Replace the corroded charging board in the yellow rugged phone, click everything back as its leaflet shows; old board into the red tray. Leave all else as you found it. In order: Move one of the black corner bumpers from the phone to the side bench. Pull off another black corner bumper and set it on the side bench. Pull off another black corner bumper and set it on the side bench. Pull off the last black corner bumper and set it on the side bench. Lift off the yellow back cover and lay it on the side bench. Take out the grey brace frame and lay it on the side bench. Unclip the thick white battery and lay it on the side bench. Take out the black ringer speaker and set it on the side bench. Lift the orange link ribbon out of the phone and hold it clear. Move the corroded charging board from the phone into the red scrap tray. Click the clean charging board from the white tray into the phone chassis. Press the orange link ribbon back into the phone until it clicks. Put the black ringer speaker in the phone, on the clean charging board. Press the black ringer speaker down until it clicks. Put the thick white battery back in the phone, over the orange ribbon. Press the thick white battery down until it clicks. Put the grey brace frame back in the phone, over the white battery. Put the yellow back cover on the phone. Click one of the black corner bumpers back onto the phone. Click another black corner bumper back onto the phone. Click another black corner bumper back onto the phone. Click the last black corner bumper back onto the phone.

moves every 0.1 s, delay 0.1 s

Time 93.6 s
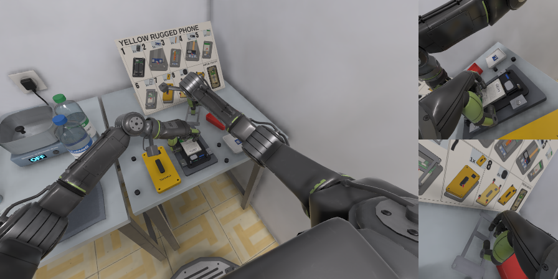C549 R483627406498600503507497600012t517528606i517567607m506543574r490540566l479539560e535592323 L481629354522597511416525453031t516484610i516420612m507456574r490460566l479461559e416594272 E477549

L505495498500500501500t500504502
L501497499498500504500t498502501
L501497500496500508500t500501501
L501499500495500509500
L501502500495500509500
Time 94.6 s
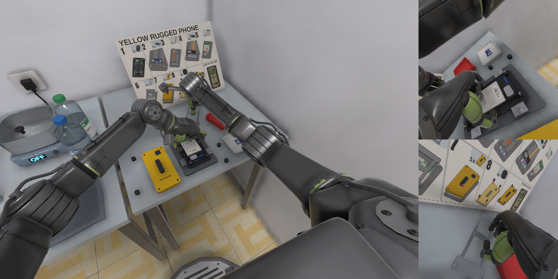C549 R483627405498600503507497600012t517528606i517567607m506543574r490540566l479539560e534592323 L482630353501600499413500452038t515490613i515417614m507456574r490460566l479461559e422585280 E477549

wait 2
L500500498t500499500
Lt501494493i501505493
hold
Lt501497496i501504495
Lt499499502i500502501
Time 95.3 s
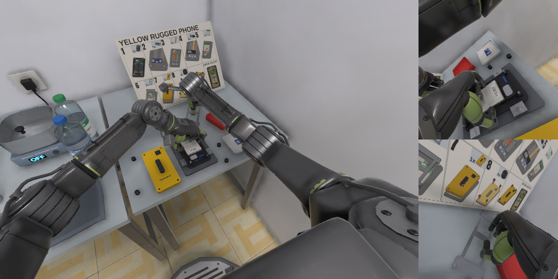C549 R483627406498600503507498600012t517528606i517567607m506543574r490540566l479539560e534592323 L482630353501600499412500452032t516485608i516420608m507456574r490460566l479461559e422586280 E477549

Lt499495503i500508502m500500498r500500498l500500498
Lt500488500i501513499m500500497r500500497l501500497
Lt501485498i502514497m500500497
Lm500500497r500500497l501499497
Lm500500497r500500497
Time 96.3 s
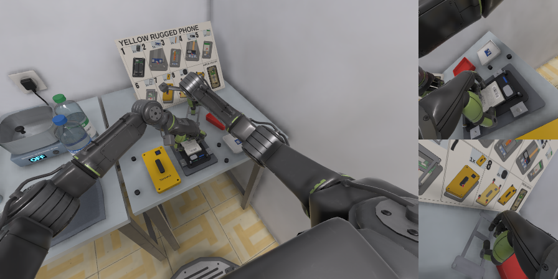C549 R483627406498600503507497600012t517528606i517567607m506543574r490540566l479539560e534592323 L483630353501600499412500452031t515485610i516422610m507456566r490460559l479460553e422586280 E477549

L500497499
L500497499m500499498r499499498l500499499
L500497499
L500497499
L500496499
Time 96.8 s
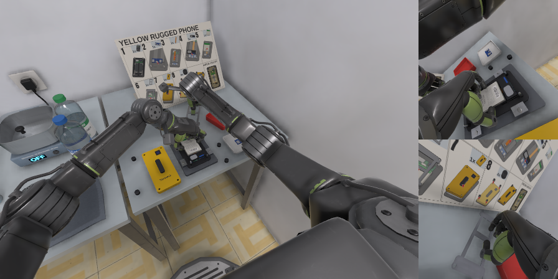C549 R483627406498600503507497600012t517528606i517567607m506543574r490540566l479539560e534592323 L482629353501600499412500452031t515484610i516422611m507455563r490459557l478459552e422585280 E477549

L500495499r500498499l500499499
L500493499
L500492499
L500490499
L499492498
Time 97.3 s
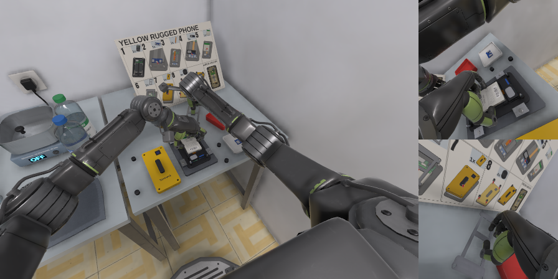C549 R483627405498600503507498600012t517528606i517567607m506543574r490540566l479539560e534592323 L483627353501600499412500452030t515484610i516422611m507455563r490457556l478458551e422584280 E477549

L499495498
hold
hold
hold
Rt500496500i500504500 L493494500500497500500
R500497498 L485491503500493500500e490494499
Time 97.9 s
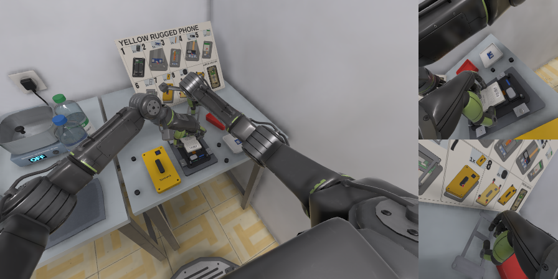C549 R483627405498600503507498600012t517527606i517567607m506543574r490540566l479539560e534592323 L482625353501600499413500452030t515484610i516422611m507455563r490457556l478458551e421584281 E477549

R500491496 L476492505500488500500e484494496
R500484493500499500500 L469495506500484500500
R502482483500496500500 L465496508501482500500
R504484471500492500500 L465498508501482500500
R506490460500489500500 L465499508500481500500
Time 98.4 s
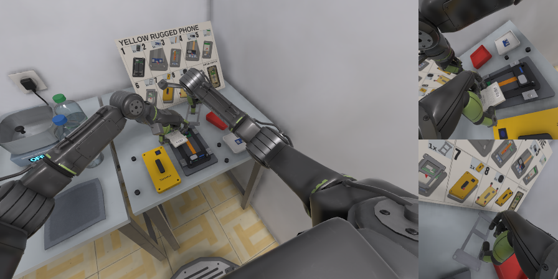C549 R484622400498600503503497600018t517524606i517571607m506543574r490540566l479539560e537593323 L468622357501600499428500430030t515484610i516422611m507455563r490457556l478458551e413582278 E477549

R506495453500487500500 L465498508500481500500
R506498449499486500500e532518487 L465498508500481500500
R506499448499486500500 L465499508500482500500
R506499447499486499500 L466504508500482501500
R506499447499485499500 L469509507500482501500
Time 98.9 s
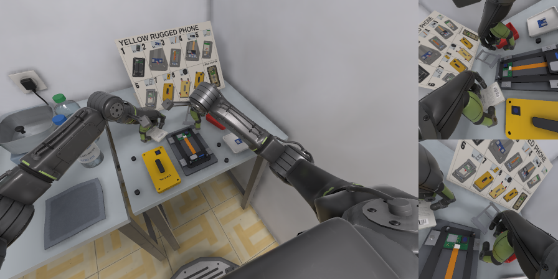C549 R487620375498600503479497598018t517524606i517571607m506543574r490540566l479539560e554603316 L449623362501600499456499410030t515484610i516422611m507455563r490457556l478458551e406582273 E477549

R506498449499486500500 L477518505500487500500
R506499450499486500500 L486523503501492500500
R505501456499488500500 L495521500
R504504463499490500500 L499514499
R503508474499493500500 L500507499
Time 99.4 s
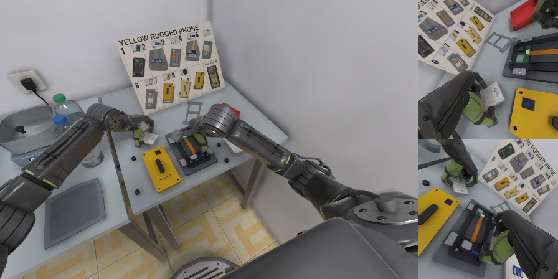C549 R490621350498600503456497590018t517524606i517571607m506543574r490540566l479539560e567609308 L440633364501600499473499404030t515484610i516422611m507455563r490457556l478458551e405585271 E477549

R501511484500496499500
R500507493
hold
L500500499
hold
R500500499 Lt501491499i501510497
R501505499499500500500 Lt500497500i500503499
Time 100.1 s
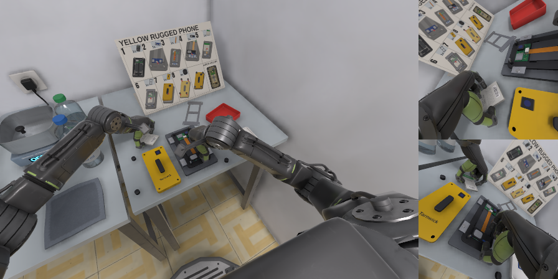C549 R491624344499600502451497587018t517524606i517571607m506543574r490540566l479539560e570611305 L440634365501600500473500404030t515484610i516422611m507455563r490457556l478458551e405586271 E477549

R502511500 Lt500501502i500499502
R501512500e506500497 Lt499502504i500497505
R500510499
hold
R500501499
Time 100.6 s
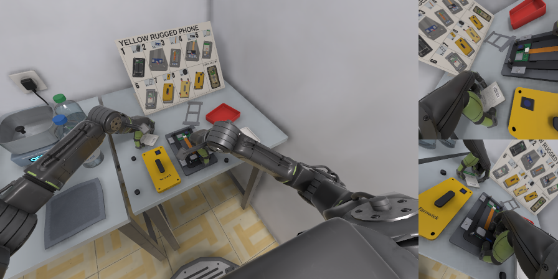C549 R491629345499600501451498587018t517524606i517571607m506543574r490540566l479539560e572611303 L440634365501600500473500404034t515487613i515420615m507455563r490457556l478458551e405586271 E477549

Ri499500500 Lt499500501
L500499499
L500497499
L499495499t500501501i500500501
Ri500500501 L500492499t501500501
L500490499t501501500m500501502r500501502l500501501
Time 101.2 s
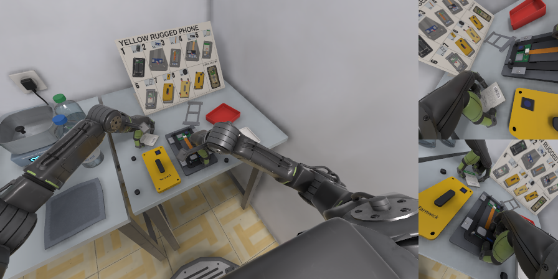C549 R491630344499600501451498587018t517524606i517570607m506543574r490540566l479539560e572611303 L440633365501600499473499404035t514487615i515419616m507455563r490457556l478458551e405586271 E477549

Ri500501501 L500490499500500500500t501502499i500498499m500501506r500502504l500501503
L500492499m500502507r500503505l501502505
L500495499t500502500m500501507r500501506l501503504
Li500499500m500500505l501502505
Lm500499504r500500504l500501504
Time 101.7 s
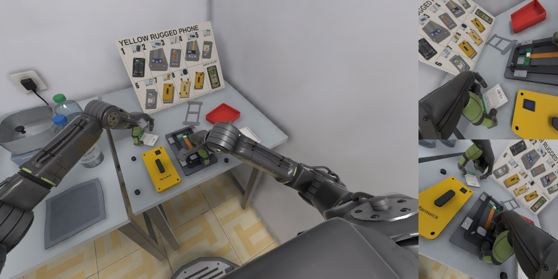C549 R491630344499600501451498587018t517524606i517570608m506543574r490540566l479539560e572611303 L440629365501600499473499404037t515489615i515417615m507457571r490460562l478461556e405584272 E477549

Lt500501500r500500502
Rt500505500i500495500 Lr500500502
hold
Ll501500501
Ri500495500
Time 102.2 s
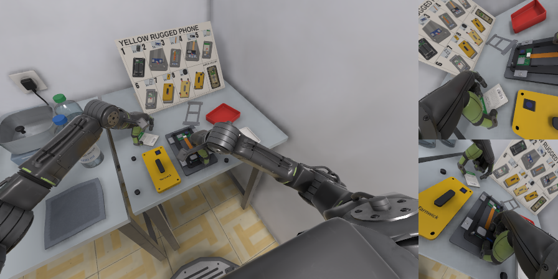C549 R491630345499600501452498587013t517527606i517567608m506543574r490540566l479539560e572611303 L440629365501600499473499404039t515490615i515417616m507456574r490459565l478461559e405584272 E477549

Rt500498500i500498500
Rt500501499i501496498m500500498r500500499l500500499
Rt500503499i501495498r500500498l500500498
Rm500500497r500500497
Rl500500498
Rt500504499
Ri501496499m500500499l500501499
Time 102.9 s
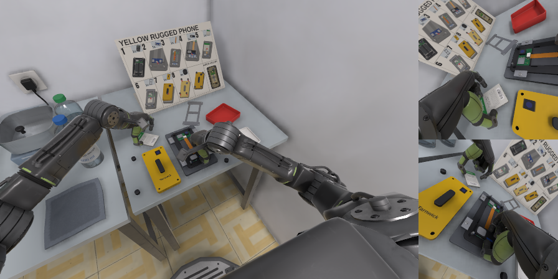C549 R491630344499600501452498587010t517529606i518563607m506543571r490540563l478539557e572611303 L440629365501600499473499404039t515490615i515417616m507456574r490459566l479461560e405584272 E477549

Rt501505498i501495499r500501499
Rt501506498i501494499m500500499l501501499
Ri501493498m500500499r500501499
Rt501507498r500500499l500500499
Rt501507497i501492497m500500499l500500499
hold
Rt501509496i501491496m500501498r500500499l500500499
hold
hold
Rt501510496i502489496r500501499l500500499
hold
Rt501511495i502488495m500500499r500501499
hold
Rt501513494i502487494r500500499l501501499
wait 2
Rt502514493i503486493m500500499r499500499l500500499
hold
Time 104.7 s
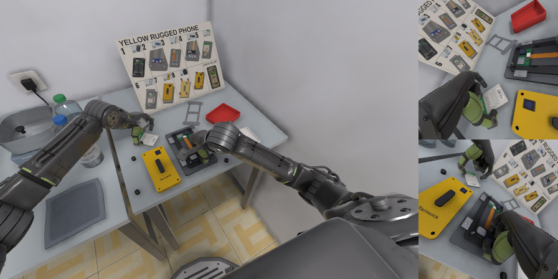C549 R491630344499600501451498587008t517530606i518563607m506544567r490542559l479541553e572611303 L440629365501600499473499404039t515490615i515417616m507456574r490459566l479461560e405584272 E477549

Rt502515492i503485492m500500498r500501499
hold
Rt501516492i502484491r500501499
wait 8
R500499500
R500497500
hold
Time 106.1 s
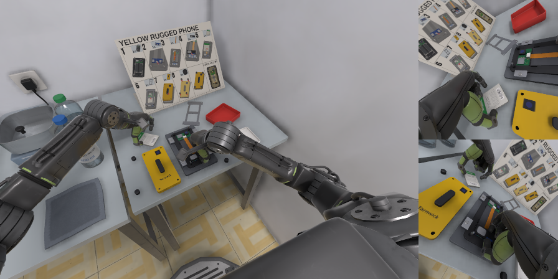C549 R491630344499600501451498587008t518531606i518563607m506544565r490543558l478541553e572611303 L440629365501600499473499404039t515490615i515417616m507456574r490459566l479461560e405584272 E477549

R500496499t502517491i503483490m500501499r500500499l500501499
R500495499
Rt502518490i502482489
R498495499
R499497499
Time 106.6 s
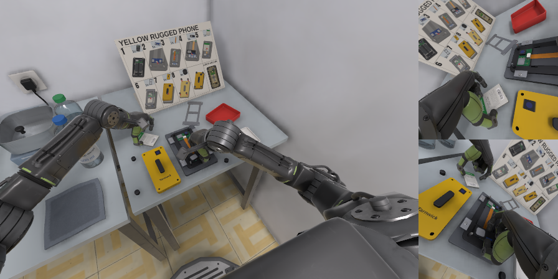C549 R491628344499600501452498587008t517531606i523562608m506545564r490543557l478542552e572611303 L440629365501600499473499404039t515490615i515417616m507456574r490459566l479461560e405584272 E477549

R500498499
hold
hold
Rt504515492i499484491m500500499r500501499l500500499
R500498499t504513493i498486492
R500497499t504511494i498487493
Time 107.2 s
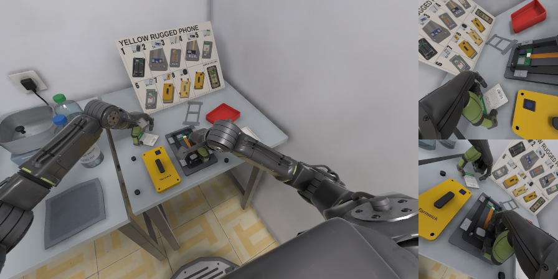C549 R491628344499600501451498587008t517531606i522563608m506545563r490543556l478542551e572611304 L440629365501600499473499404039t515490615i515417616m507456574r490459566l479461560e405584272 E477549

R500495499t504510495i499488494
R500494499t502509496i502490496
R500493499t500508496
R499493499i502491496
R499493499
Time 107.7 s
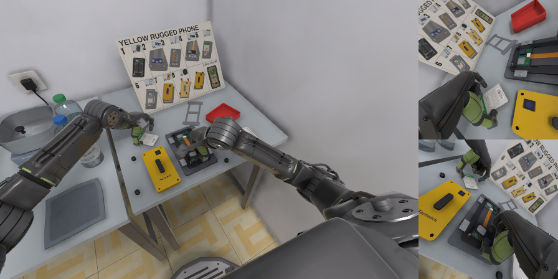C549 R491626345499600501452498587009t520530607i518563608m506545563r490544556l478542551e572610305 L440629365501600499473499404039t515490615i515417616m507456574r490459566l479461560e405584272 E477549

R500495499i501492497
Rt500508496
hold
hold
R496495505500499500500
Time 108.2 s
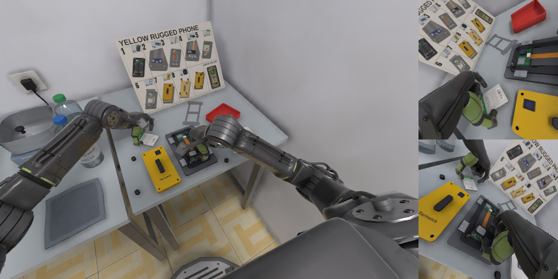C549 R491624344499600501451498587009t520530607i518563608m506545563r490544556l478542551e571610305 L440629365501600499473499404039t515490615i515417616m507456574r490459566l479461560e405584272 E477549

R492493512500498500500
R487494520500497500500
R483497527500496500500
R479498535500494500500
R477499540500493500500
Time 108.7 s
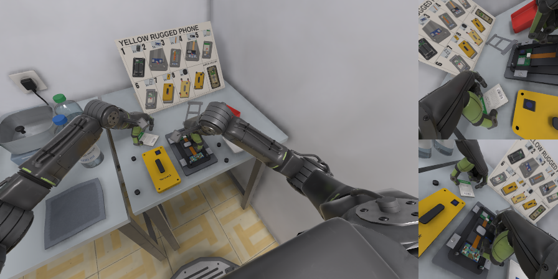C549 R485622355499600501447499585009t520530607i518563608m506545563r490544556l478542551e565608310 L440629365501600499473499404039t515490615i515417616m507456574r490459566l479461560e405584272 E477549

R475499542500493500500t499508496
R475499543500494500500
R474499544501494500500
R475500543501493500500
R476505540501493500500
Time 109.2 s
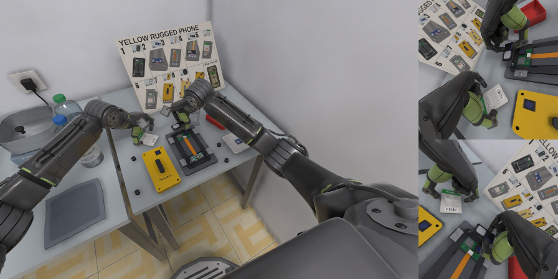C549 R471622378500600499437500577009t519530607i518563608m506545563r490544556l478542551e550600319 L440629364501600499473499404039t515490615i515417616m507456574r490459566l479461560e405584271 E477549

R479510535501494500500
R486517523501496500500
R492521512501498501500
R497520505501499501500
R500513501
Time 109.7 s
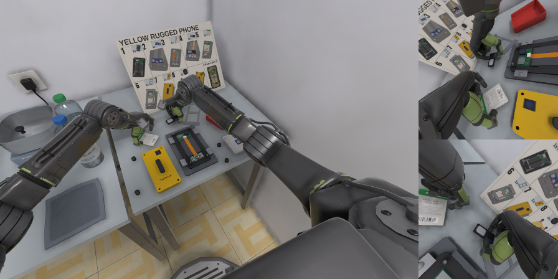C549 R463630392500600499430500572009t519530607i518563608m506545563r490544556l478542551e536592323 L440629364501600499473499404039t515490615i515417616m507456574r490459566l479461560e405584271 E477549

R500506499
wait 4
Rt500504498i501496499
Rt501500500i500499500
Rt500498500i500502500
Rt499495501i499504500
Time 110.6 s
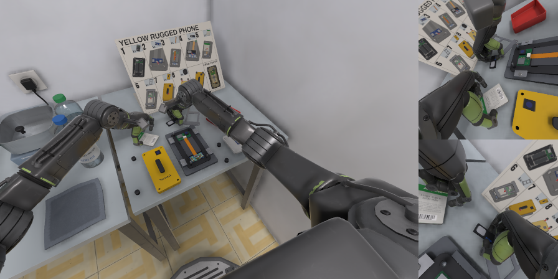C549 R463633393499600500430499572010t519529607i518563608m506545563r490544556l478542551e535593323 L440629364501600499473499404039t515490615i515417616m507456574r490459566l479461560e405584271 E477549

Rt499492501i499508500m500499503r500499502l500499501
Rt498492501i499508500m500499507r500498506l501497503
Rt498494500i499507500m500498507r500499504l500499504
Rt498497499m500499507r500498506l501499503
Rt498498499m500500505r500499504l501500506
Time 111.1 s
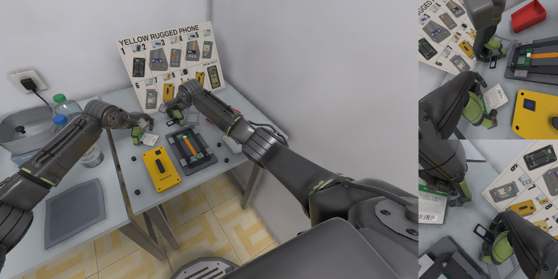C549 R463633393499600500430500572021t517521607i517572608m506544569r490542560l478540553e535593323 L440629364501600499473499404039t515490615i515417616m507456574r490459566l479461560e405584271 E477549

R501500499t499502499i500499500r500499505l501499505
Rt501506499i501495499m500501500r500500501l500500502
Rt501510498i501491498m500500497r500500497l500500498
Ri501492498r500500497l501500497
R500497499t501506499i501495499m500500497r500500497l501501498
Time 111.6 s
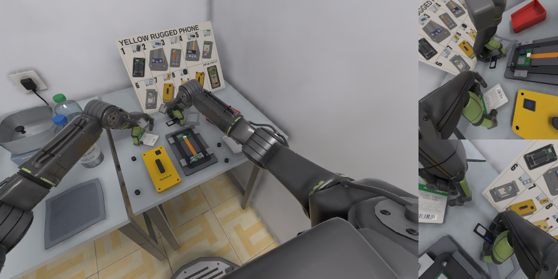C549 R463633393499600500430500572016t517525605i517568606m506544572r490541564l478539558e535593323 L440629364501600499473499404039t515490615i515417616m507456574r490459566l479461560e405584271 E477549

R500495499t500495501i499505502m500500502r500500502l500500502
R500493499t500493502i499507503m500500504r500499503
R500492499l500500502
R500491499t500498501i500502501r500500502l500500502
R500490499
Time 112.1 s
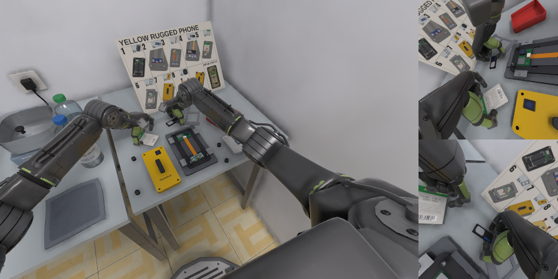C549 R463631393499600500430500572019t517523607i517571608m506544574r490540565l479539558e535592323 L440629364501600499473499404039t515490615i515417616m507456574r490459566l479461560e405584271 E477549

R500491499i500499499
R500493499
hold
hold
hold
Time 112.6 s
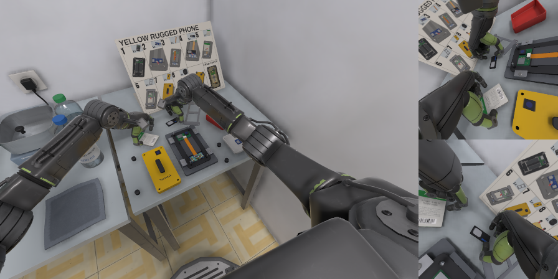C549 R463628393499600500430500572019t517523607i517571607m506544574r490540566l478539560e535591323 L440629364501600499473499404039t515490615i515417616m507456574r490459566l479461560e405584271 E477549

R502491498
R505483497500501500500
R514479493500503500500
R525482489500504500500
R536489484500506500500
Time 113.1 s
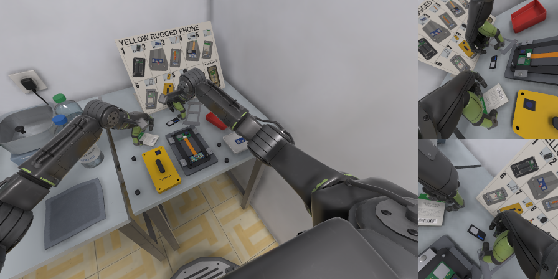C549 R467622391499600500432499574019t517523607i517571607m506544574r490540566l478539560e539591324 L440629364501600499473499404039t515490615i515417616m507456574r490459566l479461560e405584271 E477549

R543495480500507500500
R546498478499507499500
R547499478499507499500e545508488
R547499478499507500500
R545499479499507500500
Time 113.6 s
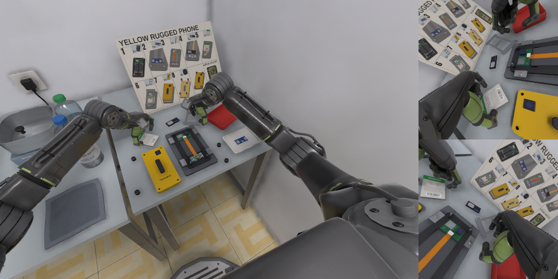C549 R490620380500600500442500582019t517523607i517571607m506544574r490540566l478539560e560598319 L440629364501600499473499404039t515490615i515417616m507456574r490459566l479461560e405584271 E477549

R540499481499506499500
R534499484500505499500
R525499488500504500500
R518499491499503500500
R510499494
